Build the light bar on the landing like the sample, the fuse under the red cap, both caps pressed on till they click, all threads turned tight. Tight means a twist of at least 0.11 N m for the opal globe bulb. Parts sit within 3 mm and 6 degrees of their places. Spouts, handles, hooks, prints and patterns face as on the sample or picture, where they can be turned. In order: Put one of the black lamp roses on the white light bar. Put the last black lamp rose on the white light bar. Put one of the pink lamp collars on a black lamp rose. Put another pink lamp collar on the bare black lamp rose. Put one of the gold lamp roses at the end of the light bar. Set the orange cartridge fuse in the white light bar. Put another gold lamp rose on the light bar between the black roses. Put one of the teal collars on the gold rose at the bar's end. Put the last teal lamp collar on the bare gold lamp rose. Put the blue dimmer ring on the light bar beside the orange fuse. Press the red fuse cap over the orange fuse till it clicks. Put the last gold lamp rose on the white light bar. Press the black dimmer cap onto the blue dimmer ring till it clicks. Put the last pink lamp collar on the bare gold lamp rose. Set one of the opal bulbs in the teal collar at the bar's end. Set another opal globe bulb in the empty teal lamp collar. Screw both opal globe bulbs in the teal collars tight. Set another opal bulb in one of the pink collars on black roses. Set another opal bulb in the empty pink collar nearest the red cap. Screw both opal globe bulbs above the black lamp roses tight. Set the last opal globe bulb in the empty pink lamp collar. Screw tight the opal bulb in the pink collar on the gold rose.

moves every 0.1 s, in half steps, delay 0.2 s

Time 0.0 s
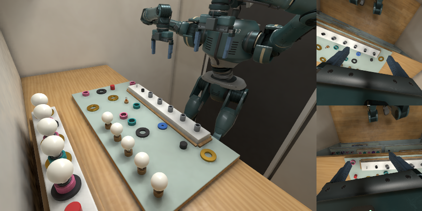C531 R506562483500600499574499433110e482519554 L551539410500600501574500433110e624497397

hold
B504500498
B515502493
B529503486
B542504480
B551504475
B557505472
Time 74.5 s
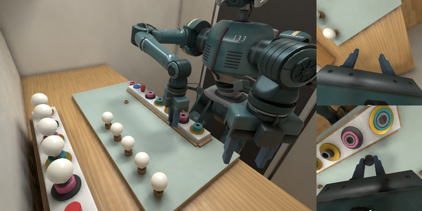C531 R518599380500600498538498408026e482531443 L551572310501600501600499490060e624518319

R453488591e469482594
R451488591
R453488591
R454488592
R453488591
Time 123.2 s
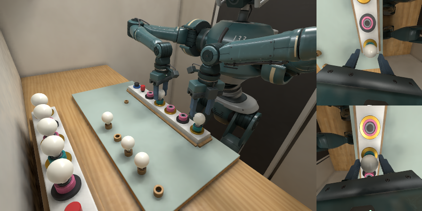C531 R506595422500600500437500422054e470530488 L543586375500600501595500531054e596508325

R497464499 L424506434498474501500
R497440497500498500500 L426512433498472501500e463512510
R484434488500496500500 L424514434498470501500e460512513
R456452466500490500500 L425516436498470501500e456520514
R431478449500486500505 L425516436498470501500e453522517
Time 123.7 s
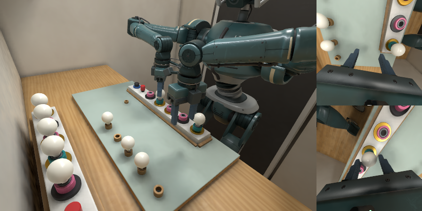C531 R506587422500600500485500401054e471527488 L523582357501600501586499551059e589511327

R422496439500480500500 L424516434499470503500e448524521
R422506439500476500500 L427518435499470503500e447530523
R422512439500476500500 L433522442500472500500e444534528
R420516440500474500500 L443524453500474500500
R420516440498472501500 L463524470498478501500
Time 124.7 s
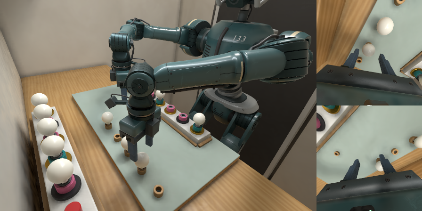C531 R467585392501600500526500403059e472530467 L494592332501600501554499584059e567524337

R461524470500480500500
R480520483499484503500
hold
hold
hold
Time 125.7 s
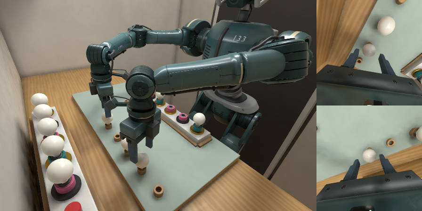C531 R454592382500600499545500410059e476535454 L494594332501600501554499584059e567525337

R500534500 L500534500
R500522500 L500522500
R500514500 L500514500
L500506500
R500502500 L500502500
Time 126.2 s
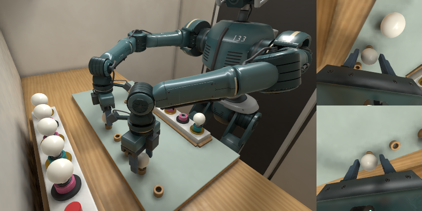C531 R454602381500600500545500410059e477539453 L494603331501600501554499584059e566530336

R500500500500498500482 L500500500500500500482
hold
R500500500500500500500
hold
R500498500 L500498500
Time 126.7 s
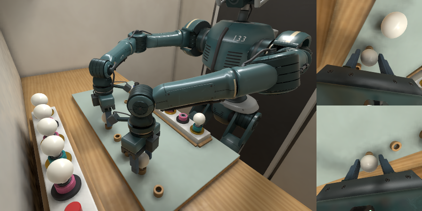C531 R454603381500600500545500411054e477540453 L494604331501600500554499584053e566530337

R500488500 L500488500
R501474502 L500476500
R504458505 L504458505
R509446514 L509444516500498500500
R524450536500492500500e483464545 L525450540500490500500
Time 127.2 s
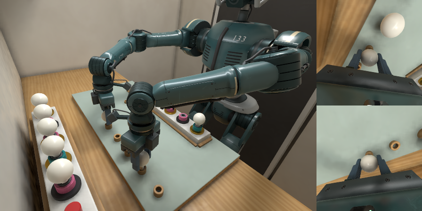C531 R454600381500600499545500411044e476539453 L494601331501600500554499584044e566529336

R542464558500482500500 L539464563500482500500
R550478570500476500500 L547476573500476500500e532454488
R551484574502472499500 L547482575502472499500e525456494
R551488574501470497500 L547488575502470499500
R551490574501468497500 L547490575502468499500
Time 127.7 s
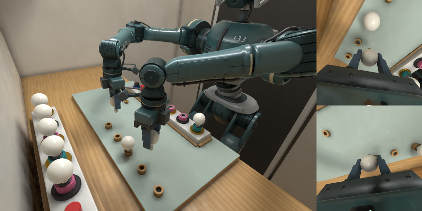C531 R462589393499600499555500416044e472531468 L502590344500600500544500590044e573518333

R551488574502466499500 L547488575502466499500
R553488573502466499500 L549488575499464498500
R552490571501466497500 L548490577499464498500
R550492572499464498500 L548490577502466499500e502464518
R551492574500466500500 L548490577502466499500e502464518
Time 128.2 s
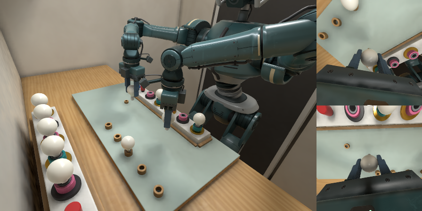C531 R475586411499600499575500434044e470529488 L514587363501600500517499598044e578508333

R550492572502468499500 L547492575500466500500e497468522
R546498565502468499500 L543498568500468500500e493472523
R541504556502472499500 L535502558502472499500e490478522
R527508540502476499500 L525508540502474499500
R515512520499478498500 L514512523500472500500
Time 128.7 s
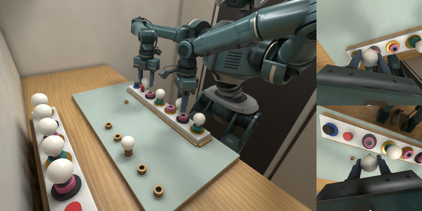C531 R490584432499600499593501464044e473530506 L528585385501600500482500598044e578499339

R507510508499486498500 L505510509500450500500
L501502502500426500500
L500500500500414500500
L500500500499412498500e501472523
L500500500500412500500
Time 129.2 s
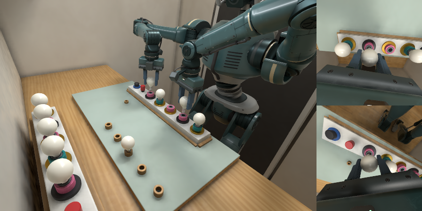C531 R494586438500600499598500479044e475531511 L531587391501600500443500582044e576495344

L500498500500412500500
L500500500500412500500
L499500498500418500500
L499500498500450500500
L500500500500482500500
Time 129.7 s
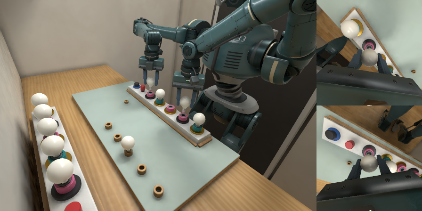C531 R494586438500600499598500479044e475531511 L531587391501600501401501512044e576488350

hold
hold
hold
R500502500 L503502501
R500506500 L503504501
R500508500 L500508500
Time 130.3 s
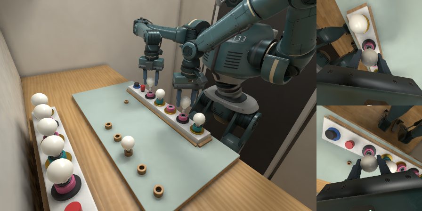C531 R494586438500600499598500479044e475531511 L531587391501600501401501489044e576486352

R500508500 L500510500
R500510500 L500510500
R500510500 L500510500
R500510500 L500510500
R500508500 L500508500
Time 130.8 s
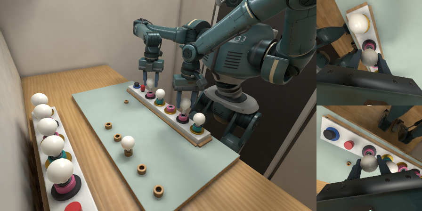C531 R494588438500600499598500479044e475532511 L532589391501600501401501489044e575486353

R500508500 L500508500
R500510500 L500510500
R500510500 L500510500
R500510500 L500510500
R500508500 L500510500
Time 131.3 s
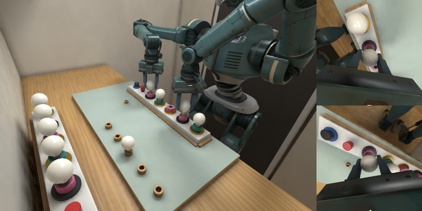C531 R494591438500600499598500479044e475533511 L532591391501600501401501489044e574487353

R500508500 L500510500
hold
hold
R500504500500544500500e501494496 L500504500500542500500
R500504500500588500500 L500504500500584500500
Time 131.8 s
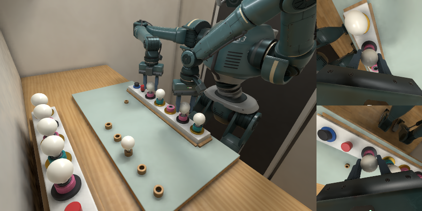C531 R494593438500600499598500479044e475534511 L532593391501600501401501489044e573488353

R500504500500602500500 L500504500500600500500
R500504500500604500500 L500504500500602500500
R500504500500604500500 L500504500500602500500
R500504500500604500500e500496500 L501504502502602499500
R500504500500602500500 L501504502502602499500e502524480
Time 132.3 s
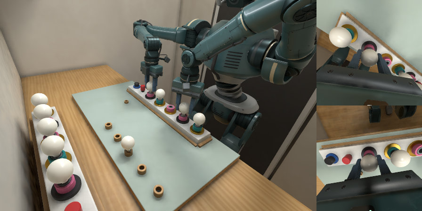C531 R494593438499600499561500421044e475534511 L532593391501600500416501554044e573494347

R500504500500604500500 L500504500500602500500
R500504500500604500500 L501504502500602500500
R499504498500604500500 L501504502502602499500
R499504498500604500500 L501504502502602499500
R499504498500604500500e500496500 L501504502502602499500e500522485
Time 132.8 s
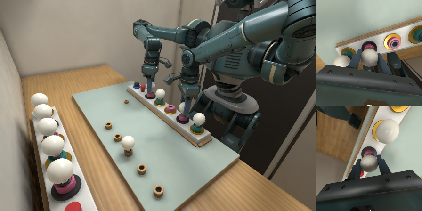C531 R494593438499600500469499405044e475534511 L532594391501600500496500600044e573501342

R499504498498604501500 L501504502502602499500
R499504498498604501500 L501504502502602499500
R499504498498604501500 L501504502502602499500
R499504498500604500500e500498500 L501504502502602499500e499518492
R499504498500604500500 L501504502502602499500
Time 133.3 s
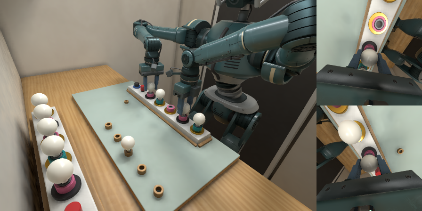C531 R494593438499600500404499472044e475534511 L532594391501600500579500561044e573507338

R499504498500604500500 L501504502500602500500
R498504501500604500500 L501504502500602500500
R498504501498604501500e501498502 L501504502500602500500e498516494
R498504501500606500500 L501504502502602499500
R498504501500604500500 L501504502502602499500
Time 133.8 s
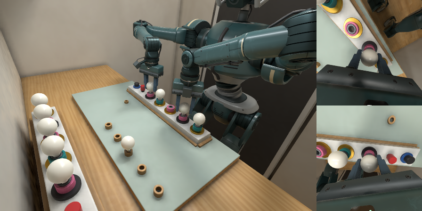C531 R494593438500600500423500563044e475534511 L532594391500600500596500471044e574512335

R498504501500604500500 L501504502500602500500
R498504501500604500500e500498500 L501504502500602500500e499510498
R498504501500604500500 L501504502500602500500
R500504500500604500500 L501504502500602500500
R500504500500604500500 L501504502500602500500
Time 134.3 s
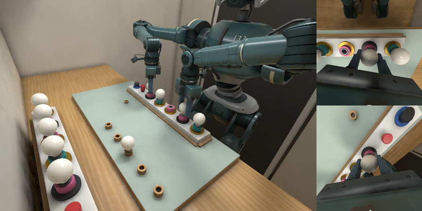C531 R494593438500600500499500600044e475534511 L532594391500600500541500409044e574515334

R500502500500598500500 L501504502500596500500e497510499
R500502500500562500500 L501504502500560500500
hold
L501504502500504500500
hold
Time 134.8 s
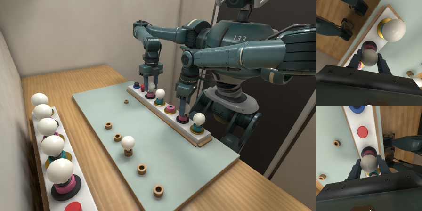C531 R494594438500600500580500560044e475534511 L532594391500600500453501412044e574518333

L500500500500500500500
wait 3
R500502500500500500510 L500500500500500500510
R500502500500500500508 L500500500500500500508
hold
hold
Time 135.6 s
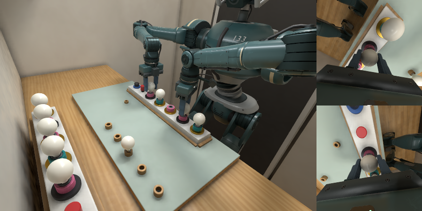C531 R494594438500600500581500558050e475534511 L532594391500600500452501412048e574518333

R500500500500498500500 L500500500500496500500
R500500500500464500500 L500502500500466500500
R500500500500420500500 L501504502500424500500
R498500501500398500500 L501502502500402500500e497488505
R498500501500392500500 L500500500500398500500
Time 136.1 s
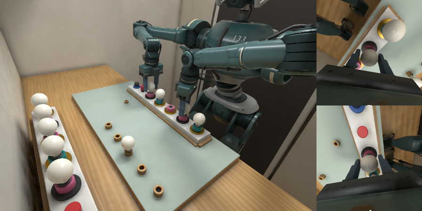C531 R494594438500600500574500567052e475534511 L532594391500600500461501408052e574518333

R500500500500390500500 L500500500502396499500
R500500500500392500500e500496500 L500500500502396499500e500486506
R500500500500392500500 L499500498499396498500
R500500500500392500500 L500500500499394498500
R500500500500392500500 L500500500500396500500e500484506
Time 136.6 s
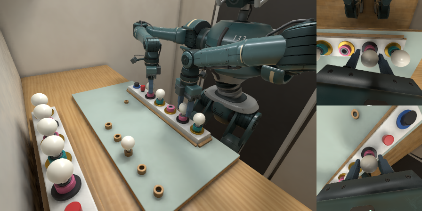C531 R494594438500600500483500599052e475534511 L532594391500600501553500415052e574515334

R500500500500392500500 L500498500500396500500
R500500500500392500500e500498500 L500498500500396500500
R500500500500392500500 L500500500500396500500
R500500500500392500500 L500500500500396500500e501480508
R500500500500392500500 L502500499500396500500
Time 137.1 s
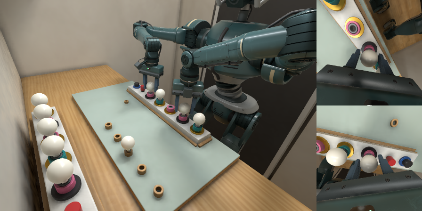C531 R494594438499600500407499537052e475535511 L532594391501600501600499498052e573511336

R500500500500392500500e501494502 L500500500500396500500
R500500500500390500500 L500500500500396500500e500478513
R500500500502390499500 L500500500500394500500
R500500500502392499500 L500498500500396500500
R500500500500392500500 L499500498500396500500e499476515
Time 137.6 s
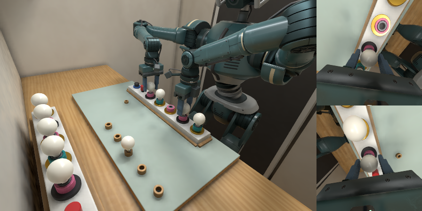C531 R494594438499600499420499439052e475534511 L532594391501600501557499582052e573506339

R500500500500392500500 L500500500500396500500
R501500502500392500500 L500500500500396500500
R500500500500396500500 L500500500500398500500e500474521
R500500500502430499500 L500498500500432500500
R500500500502472499500 L500498500499474498500
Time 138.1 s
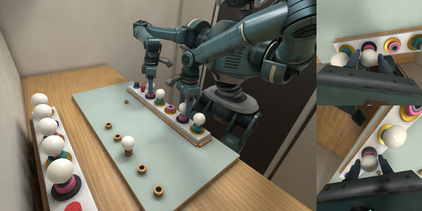C531 R494594438499600499511499401052e475534511 L532594391500600500462500592052e573499343

R499500498500494500500
R500500500500500500489 L500500500500500500489
hold
hold
hold
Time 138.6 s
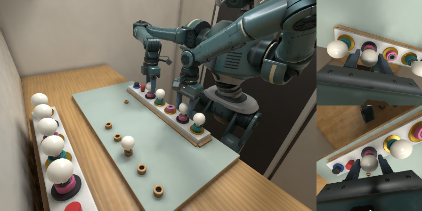C531 R494594438499600500541500409046e475535511 L532594391501600500435500576051e573497345

R500500500500504500500 L500500500500504500500
R500500500500536500497 L500500500500538500500
R500500500500580500497e500496500 L500500500500580500500
R500500500500602500497 L500502500502602499500
R500500500498608501500 L500502500502608499500
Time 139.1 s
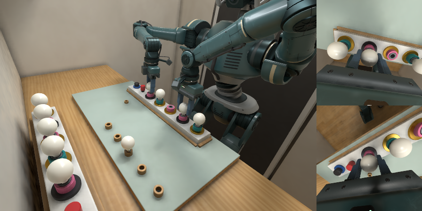C531 R494594438499600500531500405044e475535511 L532594391501600500445500584044e573498344

R500500500498608501500e502498499 L500502500501610502500
R500500500500608500500 L500502500501610502500
R500500500500608500500 L500502500500608500500
R500500500498610501500 L500502500500608500500e501520491
R500500500498608501500e503496501 L501502502500610500500
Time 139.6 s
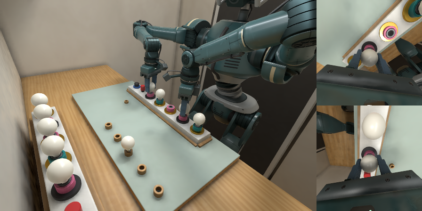C531 R494594438500600500437500423044e475534511 L532594391500600500541500591044e573505339

R500500500501608502500 L501502502500610500500
R500500500501608502500 L501502502500608500500
R500500500500608500500 L501502502500610500500e498516492
R498500501500608500500 L501502502502610499500
R498500501501608502500 L501502502502610499500
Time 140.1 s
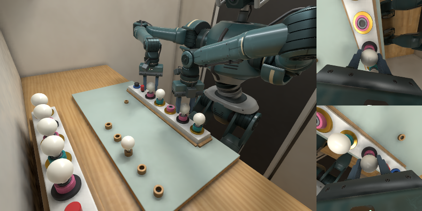C531 R494594438500600500401500515044e475534511 L532594391501600500599499511044e574511336

R498500501501608502500 L501502502500608500500e499514496
R498500501500608500500 L501502502500608500500
R498500501500610500500e501494497 L501502502500610500500
R498500501501608502500 L501502502500610500500
R498500501501608502500 L501502502500610500500e499512496
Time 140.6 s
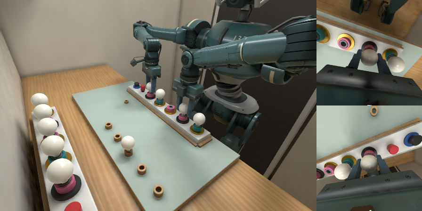C531 R494594438500600499451501587044e475535511 L532594391501600500568500427044e574515334

R498500501500608500500 L501502502500610500500
R498500501500608500500 L501502502500610500500
R498500501500606500500 L501502502500606500500e499508498
R498500501500572500500 L501500502500572500500
R498500501500528500500 L501500502500528500500
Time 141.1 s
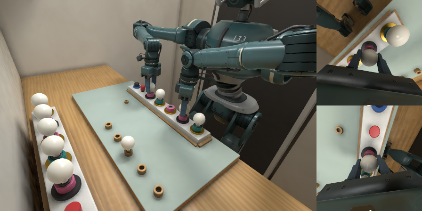C531 R494594438499600499558501581044e475535511 L532594391501600500462500408044e574519333

R498500501500506500500
hold
R498500501500500500510 L501500502500500500510
R498500501500500500508 L501500502500500500508
R501500502
